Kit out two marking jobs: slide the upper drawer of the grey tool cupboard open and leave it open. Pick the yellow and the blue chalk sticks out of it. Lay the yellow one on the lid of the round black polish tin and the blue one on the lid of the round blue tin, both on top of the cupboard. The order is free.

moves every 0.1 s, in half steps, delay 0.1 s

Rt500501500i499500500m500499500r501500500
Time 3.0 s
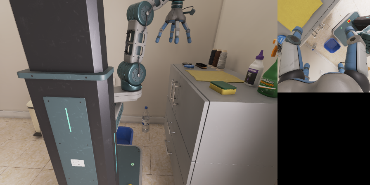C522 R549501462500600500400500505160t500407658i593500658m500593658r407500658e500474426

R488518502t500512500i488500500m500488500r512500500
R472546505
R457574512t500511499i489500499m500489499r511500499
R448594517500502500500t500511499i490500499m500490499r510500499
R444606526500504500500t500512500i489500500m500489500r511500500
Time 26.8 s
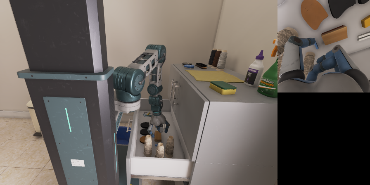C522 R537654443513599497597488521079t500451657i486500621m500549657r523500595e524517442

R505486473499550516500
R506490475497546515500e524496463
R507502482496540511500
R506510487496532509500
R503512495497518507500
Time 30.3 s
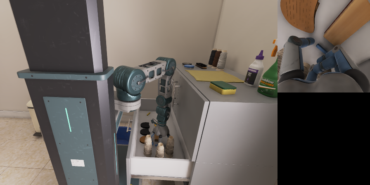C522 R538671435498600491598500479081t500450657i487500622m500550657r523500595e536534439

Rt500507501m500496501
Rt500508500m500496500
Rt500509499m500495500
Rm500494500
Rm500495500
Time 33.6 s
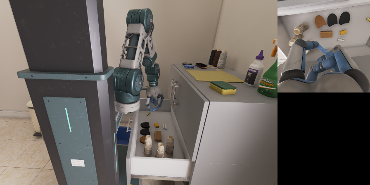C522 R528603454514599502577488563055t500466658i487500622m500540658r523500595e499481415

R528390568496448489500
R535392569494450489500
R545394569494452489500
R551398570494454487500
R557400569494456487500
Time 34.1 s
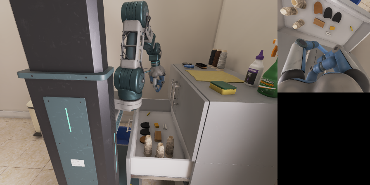C522 R537572473522597507535485592055t500466658i487500622m500540658r523500595e495476411

R561404570494456487500
R567406567494458487500
R573410568493458485500
R577414567491460485500
R583418566491462485500
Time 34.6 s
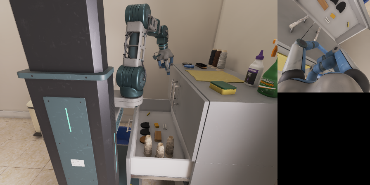C522 R554547490529595512496489599055t500466658i487500622m500540658r523500595e500478424

R587424564491462485500
R592428561493464483500
R594436558493466485500
R591448555493472485500
R581470544496482489500
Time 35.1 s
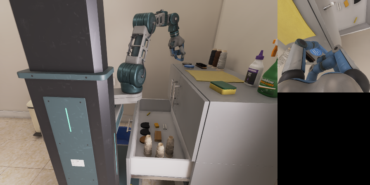C522 R577529506535592516464497593055t500466658i487500622m500540658r523500595e509485450

R565488535500494490500
R542496519501500494500
hold
hold
hold
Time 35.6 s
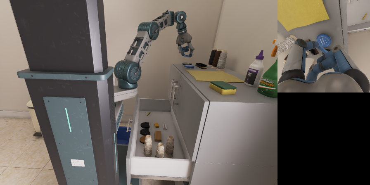C522 R588526512538591517459500591055t500466658i487500622m500540658r523500595e512489462

hold
hold
hold
R509512503
R517526505
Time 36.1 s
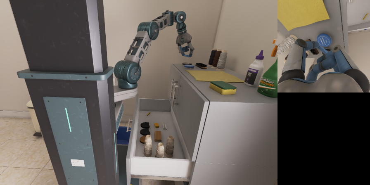C522 R589527512539591517459500591055t500466658i487500622m500540658r523500595e512490461

R526536508
R526536510e531526490
R522538510e529526491
R521536506e524524488
R515532505
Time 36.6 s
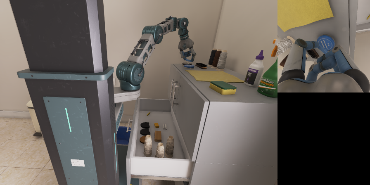C522 R595537514538591517459500591055t500466658i487500622m500540658r523500595e519495459

R511530504
R507526503
R504522501
R500514502
hold
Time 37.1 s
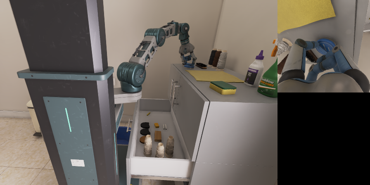C522 R597543514539591517459500591055t500466658i487500622m500540658r523500595e521498457

hold
hold
R500502500t500494499m500506500
Rt500495498
Rm500506500
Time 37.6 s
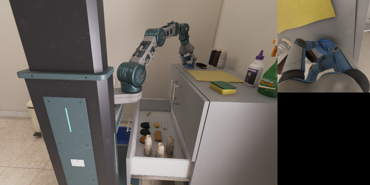C522 R597543515538591517459500591062t500462657i487500622m500543658r523500595e522498456

Rt500492500m500506500
R500498500t500490501
Rt500493501m500504499
Rm500504499
hold
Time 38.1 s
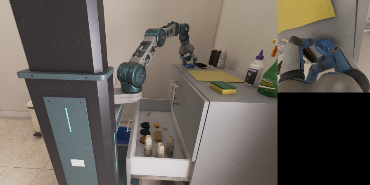C522 R597543515538591517459500591078t500452657i487500622m500550658r523500595e522498456

hold
R496466499
R486436499
R451432509
R416454521
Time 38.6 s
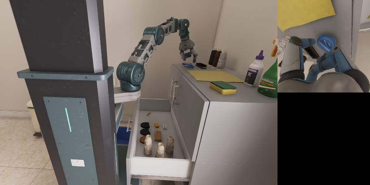C522 R595535515538591518459500591080t500452657i487500622m500552657r523500595e520496459

R392486530
R382516535e443474476
R384542533e454488472
R388556534r500500503
R397570535499500506500
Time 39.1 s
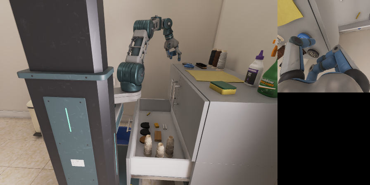C522 R564538524539590517459500591080t500452657i487500622m500552657r523500595e503487455

R404580533500498512500
R414592530499498518500
R423598524502498520500
R435608522502504524500
R446614518505510528500e521542502
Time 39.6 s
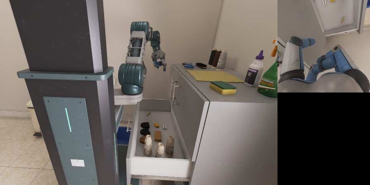C522 R542562531527595517460495592080t500452657i487500622m500552657r523500595e501491454

R456620516505520530500
R467622510508528531500
R477626508508534533500
R488628502506538535500
R494630501504540536500
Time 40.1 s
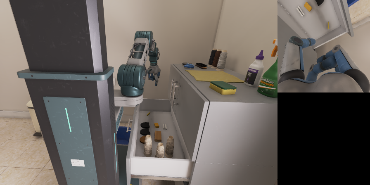C522 R533591534508598517484484597080t500452657i487500622m500552657r523500595e506501457

R498630498502542534500e550572528
R504630497500544535500e554582527
R508630497498544533500e554590531
R510632498497542531500
R506632499497540529500
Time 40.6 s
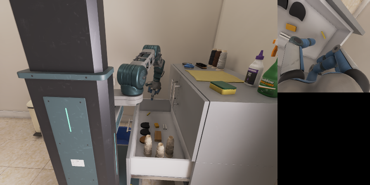C522 R532629533484597517531488594080t500452657i487500622m500552657r523500595e520525467

R502624502496534525500
R498614502496528521500
R495596505497522517500
R495576505498516511500
R497544505499508506500
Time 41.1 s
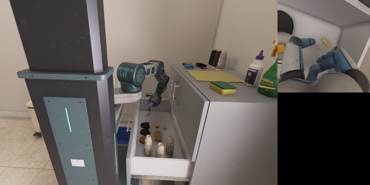C522 R531656534472594518553500585080t500452657i487500622m500552657r523500595e526547474

R498516502
Re501508496
hold
hold
hold
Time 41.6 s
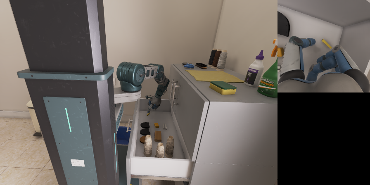C522 R530658535471594518554500584080t500452657i487500622m500552657r523500595e526550474

hold
R485510497
R470520491
R459526489
R462528491
R466530492
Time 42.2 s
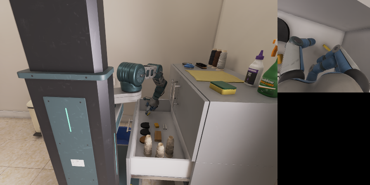C522 R523663533471594518554500584080t500452657i487500622m500552657r523500595e524550475

R474532492
R485530495
R492526499
R498516500
hold
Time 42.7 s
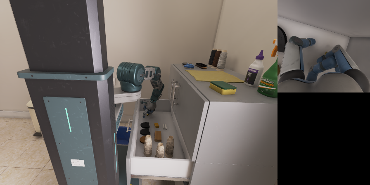C522 R519669532471594519554500584080t500452657i487500622m500551657r523500595e522554476

hold
R499502486m500500501
R497502474
R498502466m500499500e504488479
R496502466498500500500m500499500e505494481
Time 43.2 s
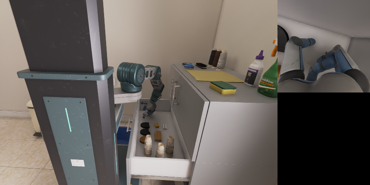C522 R519669528471594519554499584081t500452657i487500622m500552657r523500595e522552474

R496502464
R496502468
R498502478
hold
hold
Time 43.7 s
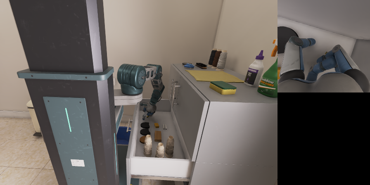C522 R519669522472594519554499584081t500452657i487500622m500552657r523500595e523550471

hold
R504484499
R509464504
R523454514501500504500
R534458522503498508500
R545464524505498507500m500501500
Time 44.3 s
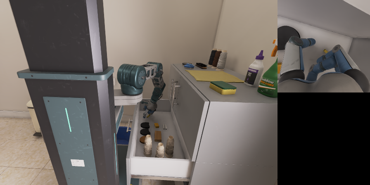C522 R522662524470593519554500584080t500452657i487500622m500551657r523500595e526546470

R543468523505498507500
R538474522503498508500
R532478519503498506500
R518488511
hold
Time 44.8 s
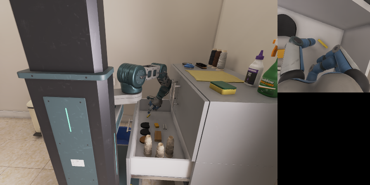C522 R532655530464591522552500585080t500452657i487500622m500552657r523500595e531548469

hold
hold
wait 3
R494512503
R487526506
R479538510
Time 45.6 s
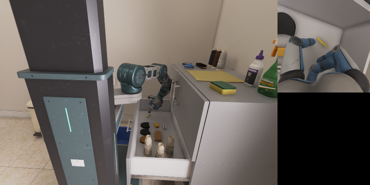C522 R531657530464591522552500585081t500452657i487500622m500552657r523500595e530551470

R479540508
R481540507500502500500e487538508
R485538507
R487534504
R491532504
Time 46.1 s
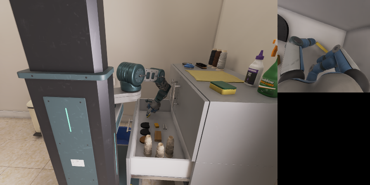C522 R526667532464591522553500585081t500452657i487500622m500552657r523500595e527559473

R494528503
R496524503
hold
R500504500
Rt500501500
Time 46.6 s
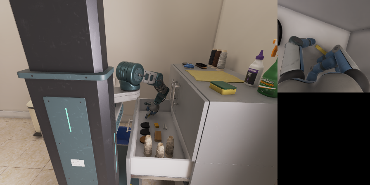C522 R525672533464591522553500585080t500453658i487500622m500552657r523500595e526563474

Rt500502501
hold
R500502500
R500498500m500499500
R500496500
Rt500501499
Rt500499499
hold
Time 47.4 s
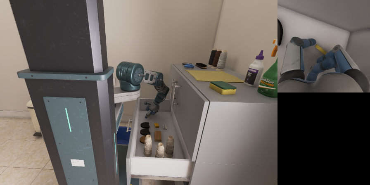C522 R525671533464591522553500585078t500454657i487500622m500552657r523500595e526563474

hold
Rt500507501m500495500
Rt500507501m500496501
Rt500507500m500496501
Rt500507499m500496500
Rm500495500
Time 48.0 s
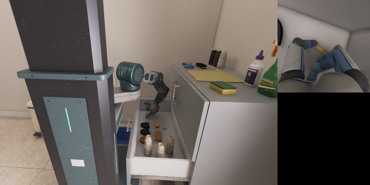C522 R525671533464591522553500585066t500462658i487500622m500547658r523500595e526562473

Rm500495500
Rt500501500m500495500
Rm500495500
Rm500495500
Rm500495499
Rt500502500m500494499
Rm500494499
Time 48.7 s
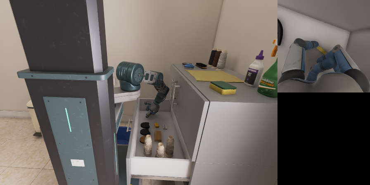C522 R525671533464591522553500585056t500464658i487500622m500539658r523500595e526562473

Rt500504500m500494499
R500492500m500493499
R502474498t500505499
R506454497
R506438497t500498500m500499500
R506444497e508456490
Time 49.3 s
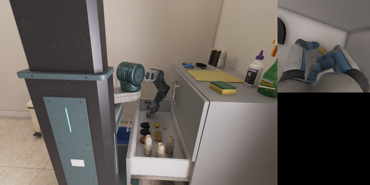C522 R526665532465591523553500585045t500469657i487500622m500533657r523500595e528554473

R502468498
hold
Rm500501500
hold
Rt500493500m500504500
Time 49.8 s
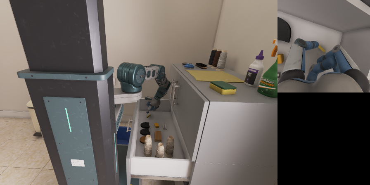C522 R526659532465591522553500585050t500465658i487500622m500534658r523500595e528551471

Rm500504500
Rt500493500m500504500
Rt500492500m500505500
Rt500492500m500505500
Rm500505500
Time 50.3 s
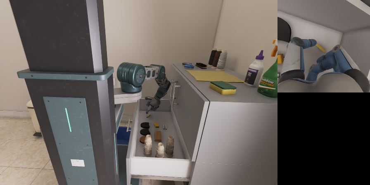C522 R526659532464591522553500585066t500455658i487500622m500540658r523500595e528551471

Rm500505500
Rm500505500
Rm500505500
Rm500504500
hold
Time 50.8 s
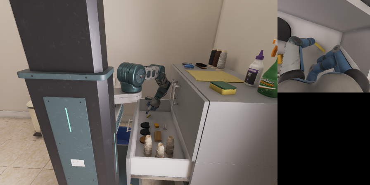C522 R526659532464591522553500585079t500451658i487500622m500548658r523500595e528551471

hold
R511492492
R522484484500502500500
R529480479500504500500
R523482482500504500500
R514490489
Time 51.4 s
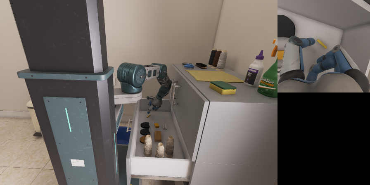C522 R531655528465591523555500584079t500451658i487500622m500549658r523500595e531547468

R505496495
hold
hold
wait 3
R493514505
R486526511
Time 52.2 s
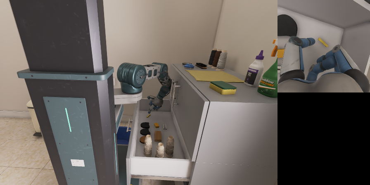C522 R532655528465591523555500583079t500451658i487500622m500549658r523500595e531547468

R480536514
R482538513
R482540511
R484538511
R489534508
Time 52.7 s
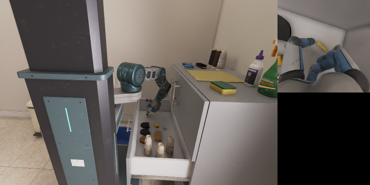C522 R527665531465591523555500583079t500451658i487500622m500549658r523500595e528556472

R493532505
R494528503
R496524503
hold
R498504500
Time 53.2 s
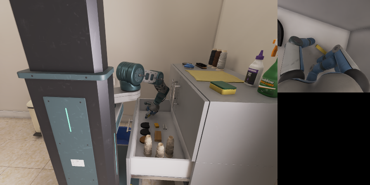C522 R525672532465591523555500583079t500450658i487500622m500549658r523500595e527562473

Rm500502500
hold
Rm500503500
R500502500
R500498500m500503500
R500496500
Rm500499500e499502492
Rm500498500
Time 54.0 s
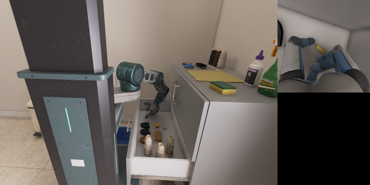C522 R525671532465591523555500583082t500451658i487500622m500552657r523500595e527561473

hold
hold
Rt500508500m500495500
hold
Rt500508500m500496501
Rt500508500m500496501
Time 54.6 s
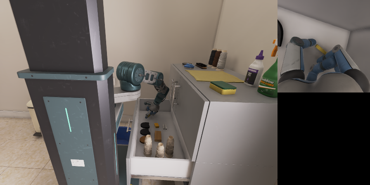C522 R525671532465591523555500583070t500457658i487500622m500546657r523500595e526562472

Rt500507500m500496500
Rm500495500
Rm500494500
Rm500495500
Rm500494499
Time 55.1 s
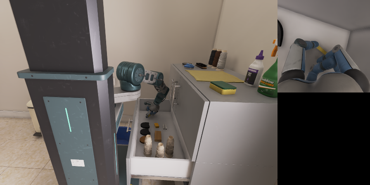C522 R525671532465591523555500583057t500464658i487500622m500540658r523500595e526562472

Rt500502499m500493498
Rm500492498
Rt500504499
hold
R500490500t500506498m500493498
R502474500
R504452497
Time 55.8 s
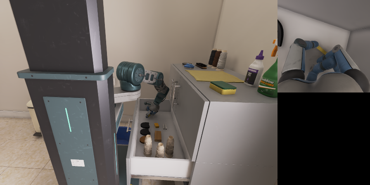C522 R525670532465591523555500583055t500465657i487500622m500539658r523500595e527560472

R505436495
R506444497t500497501m500500501
R502470498
Rm500502501
hold
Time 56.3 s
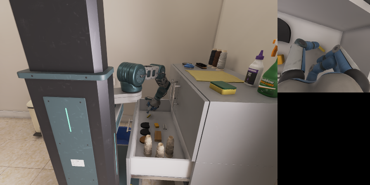C522 R526659531465591523555500583050t500466657i487500622m500535657r523500595e528550471

hold
Rt500492500m500504500
hold
Rt500492500m500505500
Rt500491500m500505500
Rm500505500
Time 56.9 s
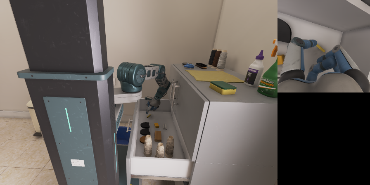C522 R526659531465591523555500583063t500456657i487500622m500539658r523500595e528550471

Rm500505500
Rm500505500
Rm500505500
Rm500505500
hold
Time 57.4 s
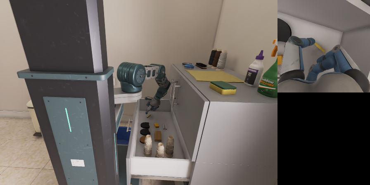C522 R526659531465591523555500583077t500451657i487500622m500546658r523500595e528550471

hold
R513492492
R523484484
R529480479
R523484482
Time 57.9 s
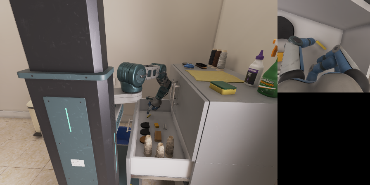C522 R530656529465591523555500583079t500451657i487500622m500549658r523500595e531548469

R516490489
hold
hold
hold
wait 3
R492512503
